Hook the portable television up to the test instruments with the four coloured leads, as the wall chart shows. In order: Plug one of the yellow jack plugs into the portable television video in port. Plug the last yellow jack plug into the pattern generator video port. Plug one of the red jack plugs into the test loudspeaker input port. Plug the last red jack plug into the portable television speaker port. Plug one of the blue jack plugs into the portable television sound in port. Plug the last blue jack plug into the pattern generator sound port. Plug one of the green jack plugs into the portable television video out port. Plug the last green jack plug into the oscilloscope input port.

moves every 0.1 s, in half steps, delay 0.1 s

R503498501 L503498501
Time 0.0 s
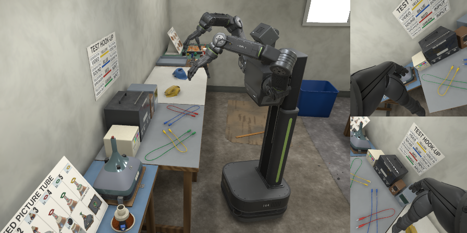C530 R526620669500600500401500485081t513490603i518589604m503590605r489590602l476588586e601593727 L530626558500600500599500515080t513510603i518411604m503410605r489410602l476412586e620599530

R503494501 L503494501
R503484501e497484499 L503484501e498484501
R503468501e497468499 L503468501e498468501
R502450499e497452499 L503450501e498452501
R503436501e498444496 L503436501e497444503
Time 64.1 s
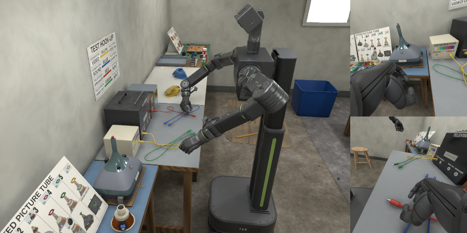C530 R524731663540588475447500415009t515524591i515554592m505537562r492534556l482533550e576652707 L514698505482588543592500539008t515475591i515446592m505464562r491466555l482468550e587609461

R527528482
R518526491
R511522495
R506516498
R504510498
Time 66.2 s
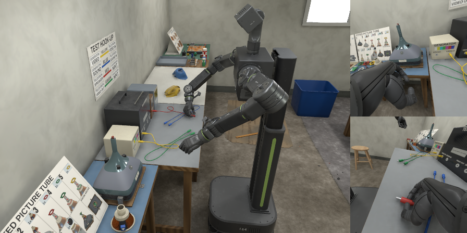C530 R529739659540588475447500415002t515528590i516548591m505537557r492534552l483533547e578655706 L514698505482588543592500539008t515475591i515446592m505464562r491466555l482468550e587609461

hold
Rm500500498r500500498l500500498
R503504501
Rm500501498r500501498
R503502501
R503496501
R503486501502504499500
R503474501504512498500r499501499l500501499
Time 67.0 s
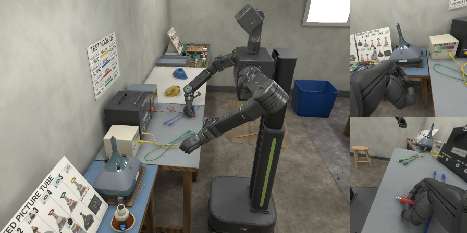C530 R529738659540588475446500416002t515528590i516547591m505538553r492535548l482533544e578655706 L514698505482588543592500539008t515475591i515446592m505464562r491466555l482468550e587609461

R500458500505526496500
R497446499508542493500
R487442495508556488500e527446528
R476442488509568485500
R461446484508574484500
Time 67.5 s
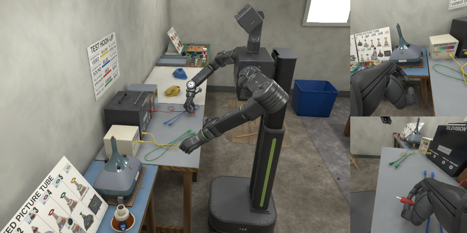C530 R528730659537588470428507431002t515528590i516547591m505538553r491535547l482534543e582648710 L514698505482588543592500539008t515475591i515446592m505464562r491466555l482468550e587609461

R450450477508576484500
R441454472506576483500
R436458470503578481500
R433462467501578482500
R433468467500578483500
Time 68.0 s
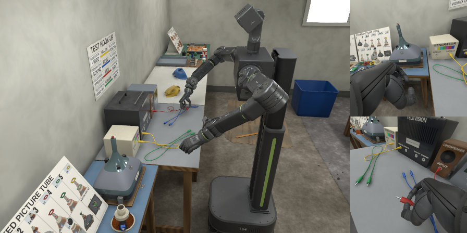C530 R515720653528585455404523484002t515528590i516547591m505538553r491535547l482534543e579640712 L514698505482588543592500539008t515475591i515446592m505464562r491466555l482468550e587609461

R431474468497578482500
R431482468497578482500
R429490469495578483500
R428498467493578483500
R428504467491578484500e442532459
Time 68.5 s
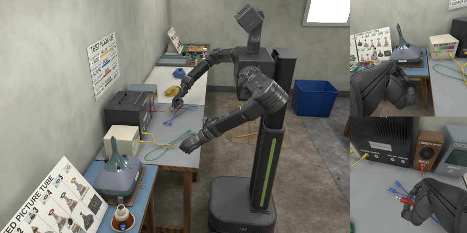C530 R500716646511581442413536534002t515528590i516547591m505538553r491535547l482534543e570644707 L514698505482588543592500539008t515475591i515446592m505464562r491466555l482468550e587609461

R430510466489578485500
R433516467488578486500
R434524466484580487500
R437532467483580490500
R437538467483580490500e451550433
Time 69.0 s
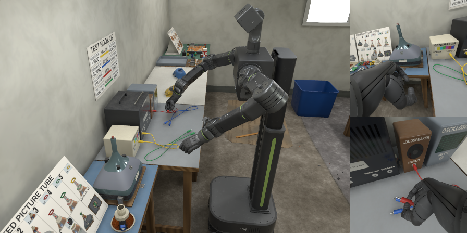C530 R484719639485575436446548569002t515528590i516547591m505538553r491535547l482534543e559652697 L514698505482588543592500539008t515475591i515446592m505464562r491466555l482468550e587608461

R442540470482580492500e454548430
R444540473483578494500
R450538479481576497500
R454534488482574499500
R461528494484564498500e486544439
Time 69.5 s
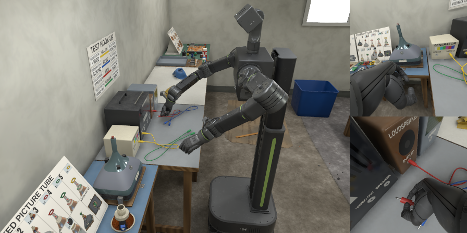C530 R471727633454568443489560579002t515528590i516547591m505538553r491535547l482534543e551662683 L514698505482588543592500539008t515475591i515446592m505464562r491466555l482468550e587608461

R465522499487550499500e493542445
R473516502491534499500e499536455
R482510503496520500500e500528468
R489504505e501518480
Re500510489
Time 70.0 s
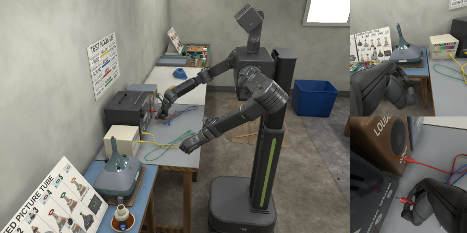C530 R465730634442565451509565576002t515528590i516547591m505538553r491535547l482534543e550668675 L514698505482588543592500539008t515475591i515446592m505464562r491466555l482468550e587608461

hold
hold
R503500501
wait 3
R501498502
R497498503
R493498503
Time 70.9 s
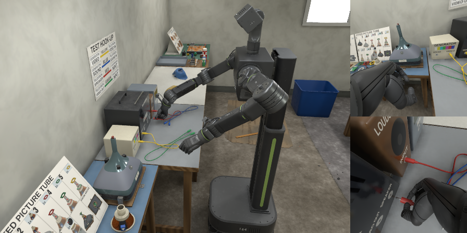C530 R464730634441565452509565576002t514528590i516547591m505538553r491535547l482534543e550669674 L514698505482588543592500539008t515475591i515446592m505464562r491466555l482468550e587608461

R491498504501502502500
R491498504
R491496504
R491496504
R491498504
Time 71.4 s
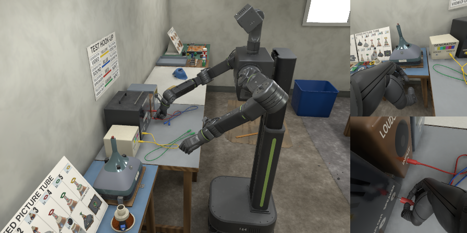C530 R462729634441565452509564576002t514528590i516547591m505538553r491535547l482534543e549668673 L514698505482588543592500539008t515475591i515446592m505464562r491466555l482468550e587608461

R493496503
R492494501
R494492500
R496492502
R496494502
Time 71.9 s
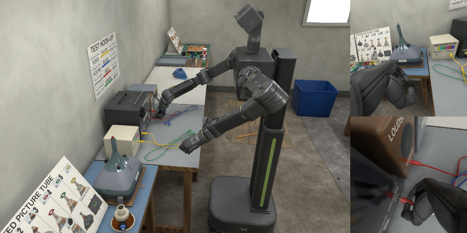C530 R460729635441565452509564576002t514528590i516548591m505538553r491535547l482534543e548668672 L514698505482588543592500539008t515475591i515446592m505464562r491466555l482468550e587608461

R498496501
hold
hold
Rt502510496i502490495m500500501
Rt502517491i503484490r500500501l500500501
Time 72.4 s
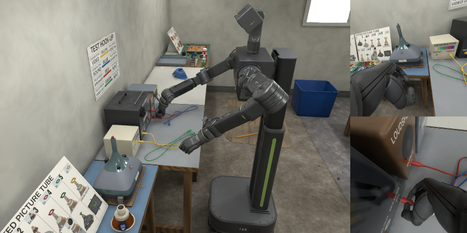C530 R460728635440565452509564576002t514528590i516548592m505538553r491535547l482534543e548668672 L514698505482588543592500539008t515475591i515446592m505464562r491466555l482468550e587609461

R497498499t503521487i504480485
R493496499r500501500l500501500
R490496497m500500499
R488496496
R485496495
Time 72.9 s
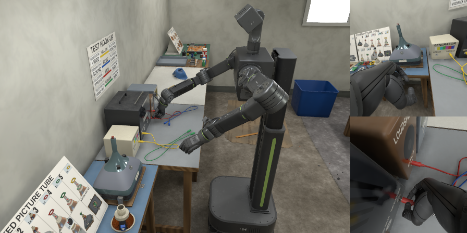C530 R459728635440565453509564576001t513529590i515548592m505538553r491536548l482535543e548668671 L514698505482588543592500539008t515475591i515446592m505464562r491466555l482468550e587609461

R485496495
R483494496
R480494498
R480494499
R486496502
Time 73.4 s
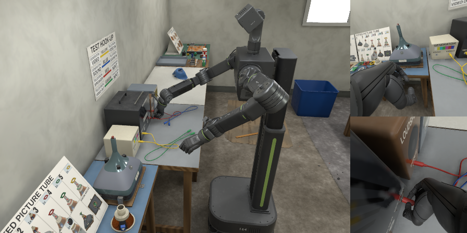C530 R457728635441565453510564576001t512530589i515549592m505538553r491536547l482535543e546667669 L515697505482588543592500539008t515475591i515446592m505464562r491466555l482468550e587609461

R494498502
hold
hold
hold
R500498500t505518490i505480486r500500499
R504498500t504514493i503484490l500500499
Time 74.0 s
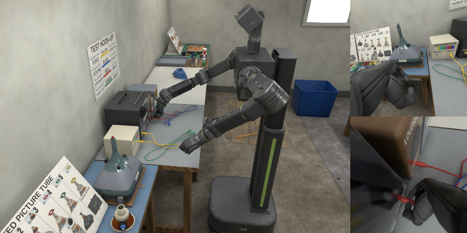C530 R457728635441565453509564576001t512530589i515549592m505538553r491536547l482535543e546667669 L514698505482588543592500539008t515475591i515446592m505464562r491466555l482468550e587609461

R506498500t504511495i503486492
R508498499t503509496i502488494
Rt503508496i502489494
Rt502507497i501490495
R502496499i497491494
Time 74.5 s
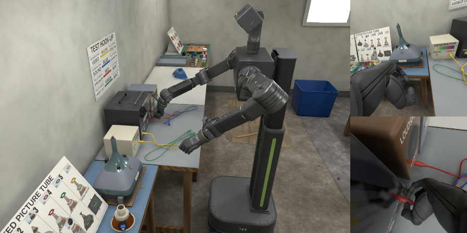C530 R458728635440565453509564576002t515529590i520549594m505538553r491536547l481535542e547668670 L514698505482588543592500539008t515475591i515446592m505464562r491466555l482468550e587608461

R502496499t500506498i497491495
Ri500492496
Rt501505498
R504498500i501494496m500500501r500500501l500500501
R507496501t500501499i500498497m500499504
Rt500497500i499504498m500500506r500498505l501497505
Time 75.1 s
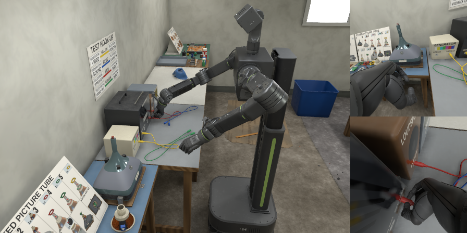C530 R458728635440565452509564576002t515529590i515549593m505538554r492536547l481535543e547668670 L514698505482588543592500539008t515475591i515446592m505464562r491466555l482468550e587608461

Rt500496500i499505499m500499508r500498508l501498506
Rt500496500i499505499m500499506
Rm500500502l500500503
Ri500501500m500500502
Rl500500501
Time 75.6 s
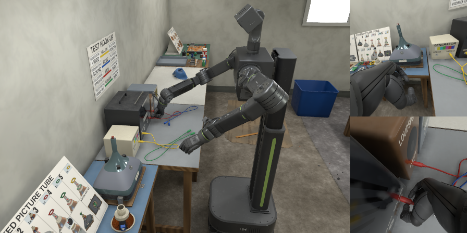C530 R458728635440565452509564576009t515525590i515555591m505537561r492534555l482533549e547668671 L514698505482588543592500539008t515475591i515446592m505464562r491466555l482468550e587608461

hold
hold
R502498504
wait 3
R506494504
R510490509
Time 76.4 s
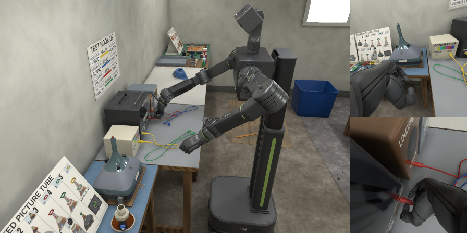C530 R458728635440565452509564576009t515524590i515555591m505536563r492534555l482533550e547668671 L514698505482588543592500539008t515475591i515446592m505464562r491466555l482468550e587608461

R519482516503496501500
R526474522503490503500e517486543
R536466535509478505500
R541460548513466510500
R547462563516452513500
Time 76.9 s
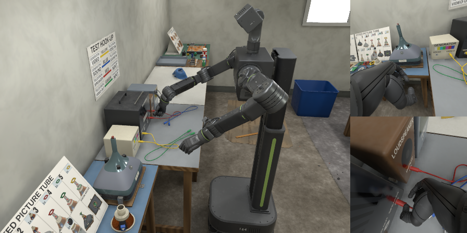C530 R462724638442565451504563578009t515524590i515555591m505536563r492534555l482533550e550666677 L514698505482588543592500539008t515475591i515446592m505464562r491466555l482468550e587608461

R552464574519442516500
R553468582522436517500
R553472588525434518500e569448590
R554478590525432520500e573444583
R555480592525432520500e569440573
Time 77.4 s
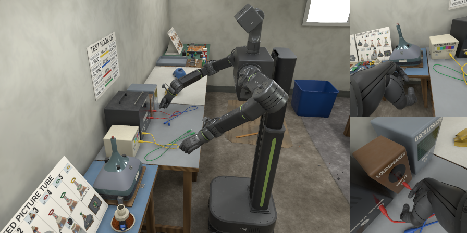C530 R473717654458568440463547580009t515524590i515555591m505536563r492534555l482533550e566656699 L514698505482588543592500539008t515475591i515446592m505464562r491466555l482468550e587609461

R556484594525432518500
R555486592523434519500
R555490592523434519500
R555494592523434519500
R552496591525436518500
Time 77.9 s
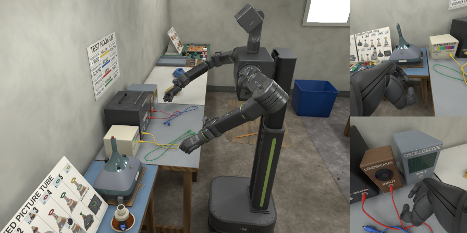C530 R485714672479575437424527558009t515524590i515555591m505536563r492534555l482533550e579645711 L514698505482588543592500539008t515475591i515446592m505464562r491466555l482468550e587609461

R549498588525438518500
R549502588525438520500
R551506587524436521500
R550506579521438520500
R546504570518442518500
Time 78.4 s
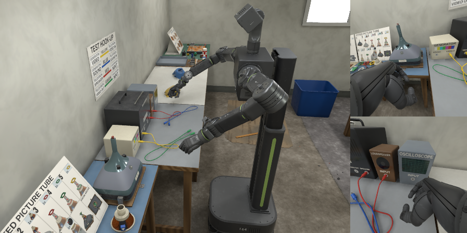C530 R496716691496584446403510522009t515524590i515555591m505536563r492534555l482533550e587642713 L514698505482588543592500539008t515475591i515446592m505464562r491466555l482468550e587609461

R535504555515454515500
R524504538511468511500
R515502522507482506500
hold
R505500502503496501500
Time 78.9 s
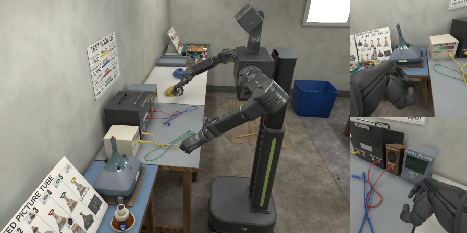C530 R502717701502588452400500497009t515524590i515555591m505536563r492534555l482533550e589644713 L514698505482588543592500539008t515475591i515446592m505464562r491466555l482468550e587609461

hold
hold
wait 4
R501500497
hold
hold
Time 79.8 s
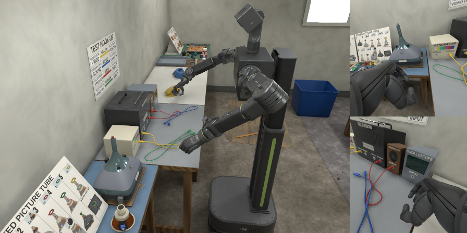C530 R502717701502588453400500496009t515524590i515555591m505536563r492534555l482533550e589644713 L514698505482588543592500539008t515475591i515446592m505464562r491466555l482468550e587609461

hold
hold
B500505500
B500515500
B500528500
B501540500
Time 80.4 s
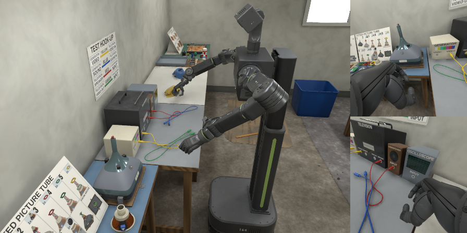C530 R502717698502588453400500496009t515524590i515555591m505536563r492534555l482533550e588644707 L514697503482589542592500539008t515475591i515446592m505464562r491466555l482468550e586609455

B501550501
B500557501
B500561501
R503498501 B501563500
B501561500
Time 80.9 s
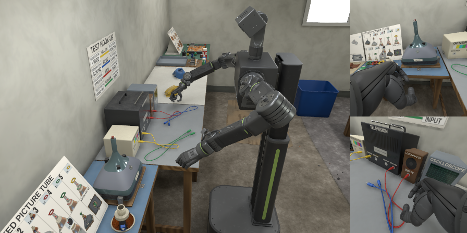C530 R498717671502588453400500495009t515524590i515555591m505536563r492534555l482533550e585644684 L511698476482588543592500539008t515475591i515446592m505464562r491466555l482468550e583609431

B500556500
B500549501
B501540501
B501529500
B500516500
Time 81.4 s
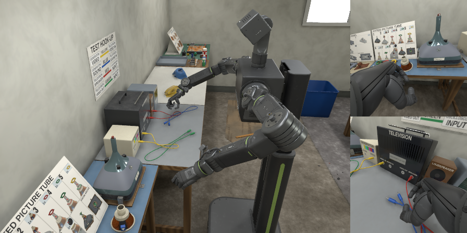C530 R494716643502589454400500495009t515524590i515555591m505536563r492534555l482533550e581644656 L507698447482588543592500539008t515475591i515446592m505464562r491466555l482468550e580608404

hold
hold
hold
hold
hold
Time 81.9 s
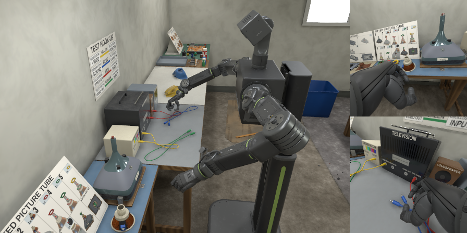C530 R494717640502588453400500495009t515524590i515555591m505536563r492534555l482533550e580644652 L507697445482589543592500539008t515475591i515446592m505464562r491466555l482468550e579609400

R497500497
R489506500
R481522501
R475536502
R472548501
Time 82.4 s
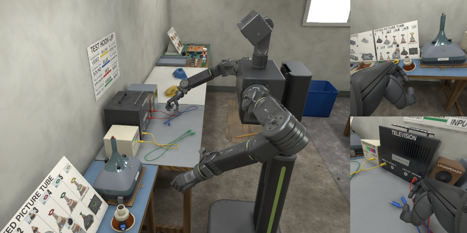C530 R492718640502588453400500495009t515524590i515555591m505536563r492534555l482533550e579646652 L507698444482588543592500539008t515475591i515446592m505464562r491466555l482468550e579609400

R472552501
R480548499
R487536501
R496520500
hold
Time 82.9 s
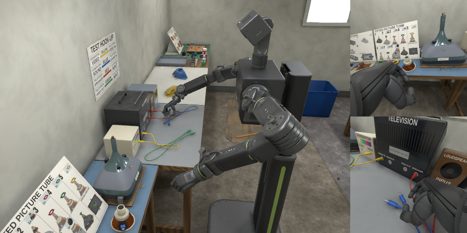C530 R487728640503588453400500495009t515524590i515555591m505536563r492534555l482533550e571655646 L507698444482588543592500539008t515475591i515446592m505464562r491466555l482468550e579608400

R500502500
hold
hold
hold
R501502493
R503508486
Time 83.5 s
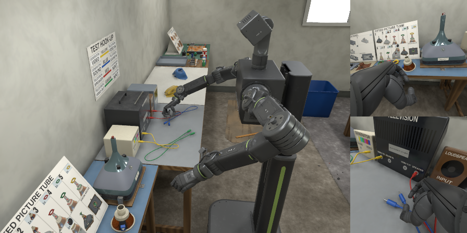C530 R486729640502588453400500495009t515524590i515555591m505536563r492534555l482533550e571655646 L507698444482588543592500539008t515475591i515446592m505464562r491466555l482468550e579609400

R505516474
R505522465
R506528461
R505528464
R502528473498500501500
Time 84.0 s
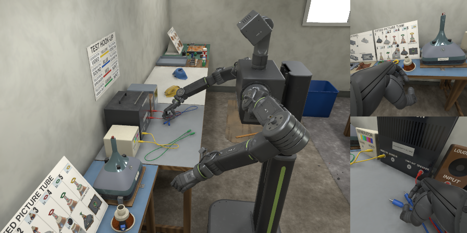C530 R487733634502588453400500495009t515524590i515555591m505536563r492534555l482533550e571657645 L507698444482588543592500539008t515475591i515446592m505464562r491466555l482468550e579609400

R501526482
R503522490
R502516495
hold
hold
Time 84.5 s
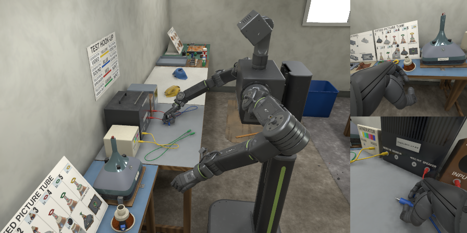C530 R487737631501588453400499495008t515524590i515553591m505537563r492534555l482533550e570660643 L507698444482588543592500539008t515475591i515446592m505464562r491466555l482468550e579609400

hold
Ri499502502
hold
Ri498503502
R503506501i498504502
R503504501
R505502502i498504502
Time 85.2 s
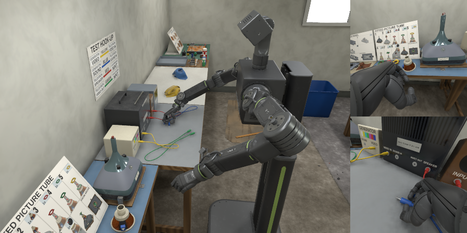C530 R487737631501588453400499495008t515524590i515552591m505537563r492534555l482533550e571660643 L507698444482588543592500539008t515475591i515446592m505464562r491466555l482468550e579609400

R510500503i498504502
R514500503
R519502503
R519504503i499502500
R513504501i500499499
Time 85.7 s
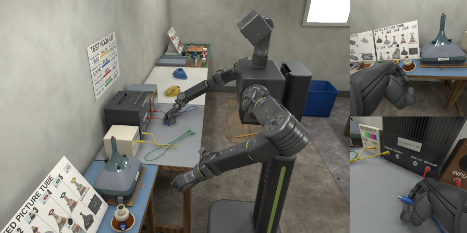C530 R489737631502588453400500495010t515524590i514557593m505537563r492534555l482533550e573659644 L507698444482588543592500539008t515475591i515446592m505464562r491466555l482468550e579609400

R509506501i501498498
hold
hold
Ri500499500r500500501
hold
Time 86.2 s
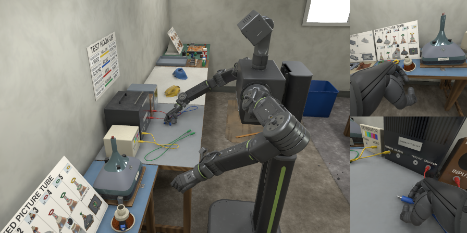C530 R490738631502588453400499495009t515524590i515555592m505536562r492534555l482533550e573660644 L507698444482588543592500539008t515475591i515446592m505464562r491466555l482468550e579609400

hold
hold
R500504500t500501500i500498500
R497504499t500504500i501495500
hold
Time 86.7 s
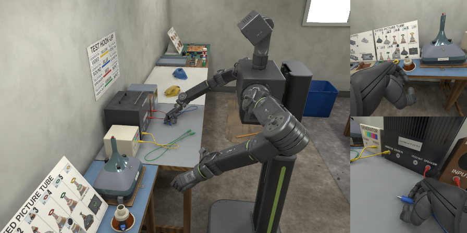C530 R490738631501588453400499495008t515525590i515554592m505536562r492534556l482533550e573660644 L507698444482588543592500539008t515475591i515446592m505464562r491466555l482468550e579609400

Ri501495500
R501508497t500502500i500495500
R501512497i500495500
Rt500498499i500499499
Rt500503498i501495497m500500499r500500499
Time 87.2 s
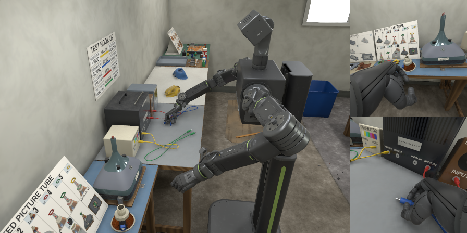C530 R489738631501588453400499496002t515528591i515548593m505536562r492534555l482533550e573660644 L507698444482588543592500539008t515475591i515446592m505464562r491466555l482468550e579609400

R504512498t500506497i501493496m500500497r500500497l501500498
hold
R504512498m500500497
Rm500500497r500500498l501500498
Rr500500498
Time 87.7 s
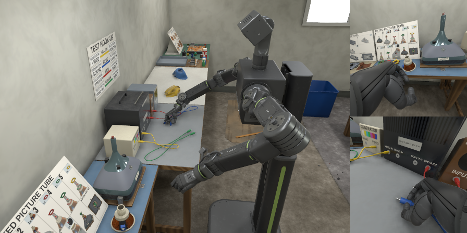C530 R489738631501589454400499495002t515527590i515547592m505536558r492533553l482533548e573660644 L507698444482588543592500539008t515475591i515446592m505464562r491466555l482468550e579609400

Rm500500497r500500498l500500498
R502506499
R502498499498502496500m500501498r500500498l500500498e497490503
R502484499497508497500e503478514
R502468499493516494500
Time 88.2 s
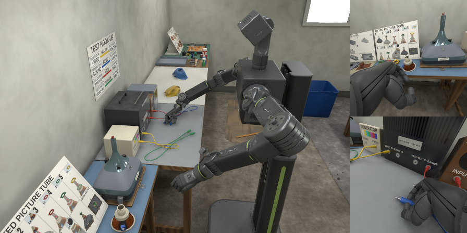C530 R490738631502588453400499495001t515528590i515547591m505536554r492533550l482533545e572660644 L507698444482588543592500539008t515475591i515446592m505464562r491466555l482468550e579609400

R500450496488530492500t501505498i501494497m500501499r500501498l500501499
R499440492485544489500t501503499i501496498r500501499
R492438481482554488500t501504499i501495498m500501500
R486442471481558486500t500505498r500502500l500501500
R482454466479552487500i501494497
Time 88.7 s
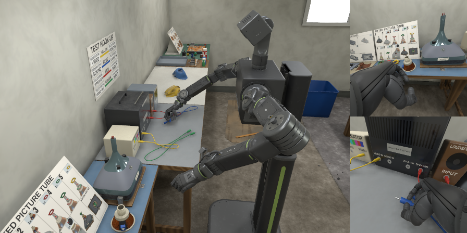C530 R488728629494584446403507522002t515527590i516547592m505537553r492534548l482534544e574647650 L507697444482588543592500539008t515475591i515446592m505464562r491466555l482468550e579609400

R484464466481542490500t500506497r500501499l500501499
R487474469484534492500m500500499r500501499e484470502
R488478470488530492500e500498500
R487480473490530491500t500504499i501496498m501500500
R479482463487540490500m500500501r500500501l500499501
